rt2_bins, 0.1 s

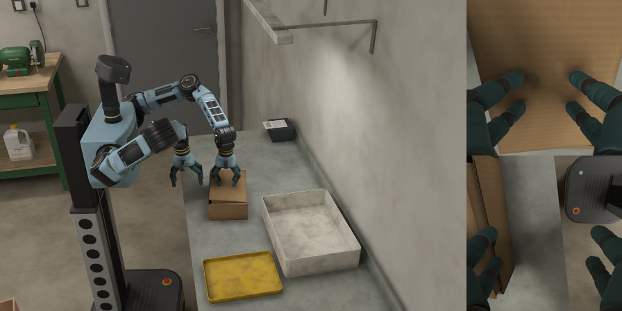R 314 -28 132, 7 1 -100, -100 -1 -7, 92, tips 19 -54 131, 19 54 131, -19 54 131, -19 -54 131. L 469 -5 108, -2 0 -100, 100 0 -2, 43, tips 19 32 131, 19 -27 129, -19 -28 130, -19 32 131. Base. Camera 522 -1576 1222, -1 85 -53, 100 0 -2

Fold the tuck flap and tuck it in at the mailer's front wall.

0 129 129 128 128 128 128 44 128 128 128 128 128 128 128 128 128 128 128 128 128 128 128 128 128 128 118 128 128 128 128 127 128 128 128 128 128 128 128 128 128 128
